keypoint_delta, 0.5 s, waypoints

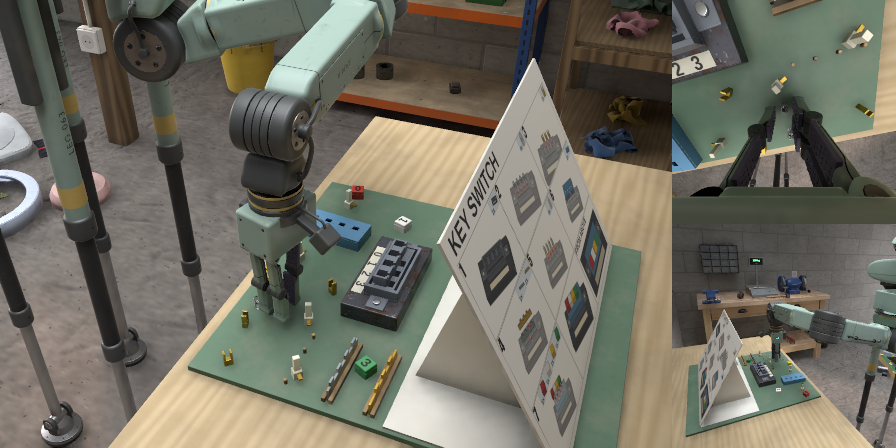R -71 605 672, 0 100 0, -61 0 -79, 21. Base. Camera 642, 0 59 81, 100 1 0

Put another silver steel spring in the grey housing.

R500500500492500490508500510 B500500500
